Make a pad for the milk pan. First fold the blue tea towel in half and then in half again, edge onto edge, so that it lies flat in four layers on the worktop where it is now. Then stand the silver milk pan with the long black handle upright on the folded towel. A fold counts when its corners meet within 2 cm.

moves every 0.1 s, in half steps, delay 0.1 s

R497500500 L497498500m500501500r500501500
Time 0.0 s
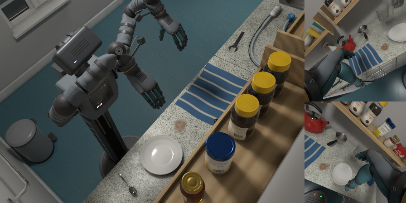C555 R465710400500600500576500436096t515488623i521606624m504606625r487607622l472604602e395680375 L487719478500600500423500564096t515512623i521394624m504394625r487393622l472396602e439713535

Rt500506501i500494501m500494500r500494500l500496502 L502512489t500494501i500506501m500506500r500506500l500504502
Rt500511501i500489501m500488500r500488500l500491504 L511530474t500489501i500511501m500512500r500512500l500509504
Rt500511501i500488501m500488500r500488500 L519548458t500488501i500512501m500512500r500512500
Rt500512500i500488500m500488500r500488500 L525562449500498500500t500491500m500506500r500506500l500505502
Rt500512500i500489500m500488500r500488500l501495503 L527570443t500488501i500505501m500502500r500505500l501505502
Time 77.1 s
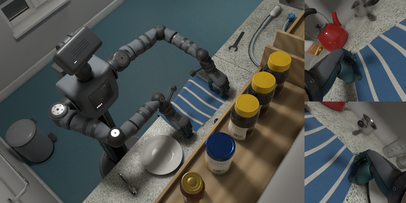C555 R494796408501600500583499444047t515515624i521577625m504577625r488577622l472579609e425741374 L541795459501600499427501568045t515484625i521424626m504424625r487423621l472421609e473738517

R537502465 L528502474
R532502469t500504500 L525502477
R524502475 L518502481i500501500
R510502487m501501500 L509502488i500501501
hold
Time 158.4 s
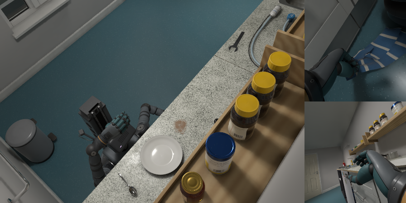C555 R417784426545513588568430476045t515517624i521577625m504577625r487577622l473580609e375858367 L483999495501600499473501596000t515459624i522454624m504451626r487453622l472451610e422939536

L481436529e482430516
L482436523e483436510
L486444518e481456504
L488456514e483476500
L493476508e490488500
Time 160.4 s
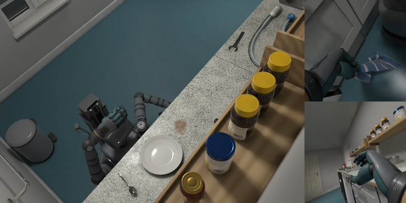C555 R417767426545513588568430476045t515517624i521577625m504577625r487577622l473580609e375844369 L478976503501600499473501596000t515459624i522454624m504451626r487453622l472451610e415906539

R497464500e500462497 L500462500e500462500
R499458498e500460500 L500458500e500460500
R497458500e500458500 L500458500e500458500
R497460500e500458500 L498458501e500460500
R499458498e501460502 L497458500e500460500
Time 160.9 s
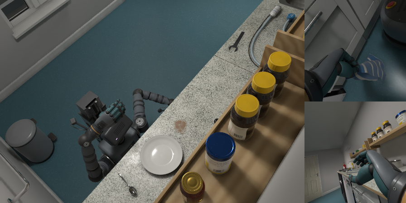C555 R417756426545513588568430476045t515517624i521577625m504577625r487577622l473580609e375833369 L478965503500600499473501596000t515459624i522453624m504451626r487453622l472451610e415895539

R497460500e500460500 L499460498e500460500
R497460500e500460500 L500460500e500460500
R498460497e499460498 L500460500e500460500
R497462500e500462497 L500460500e500460500
R497460500e500460500 L500458500e500460500
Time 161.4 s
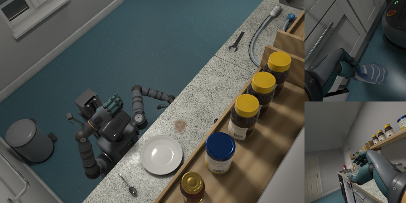C555 R417745426545513588568430476045t515517624i521577625m504577625r487577622l473580609e375821369 L478953503500600499473501596000t515459624i522453624m504451626r487453622l472451610e415884539

R497460500e501460502 L499458498e500460500
R497462500e500460500 L499460498e500462500
R497462500e500460500 L498462501e500462500
R497460500e500460500 L498462501e500462500
R497458500e501458502 L499458498e500460500
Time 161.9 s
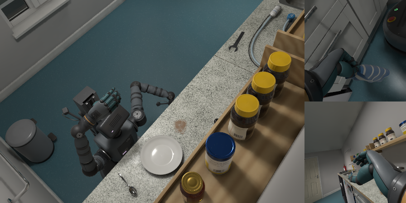C555 R417734426545513588568430476045t515517624i521577625m504577625r487577622l473580609e375810369 L478942503500600499473501596000t515458624i522453624m504451626r487453622l472451610e415873539

R497458500e500458500 L499458498e500458500
R497458500e500458500 L500456500e500458500
R496460498e500460500 L500458500e500458500
R498462497e500462500 L500460500e500460500
R499462498e502462499 L500462500e500462500
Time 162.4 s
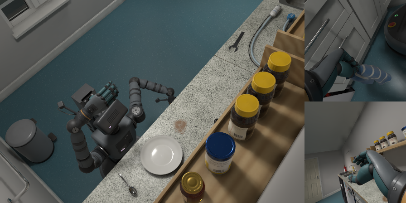C555 R417722426545513588568430476045t515517624i521577625m504577625r487577622l473580609e375799369 L478931503500600499473501596000t515458624i522453624m504451626r487453622l472451610e415861539

R497460500e500460500 L500458500e500460500
R497460500e500460500 L497460500e500460500
R496460498e500460500 L497460500e500462500
R497460500e501460502 L499458498e500462500
R497460500e501460502 L500458500e500460500
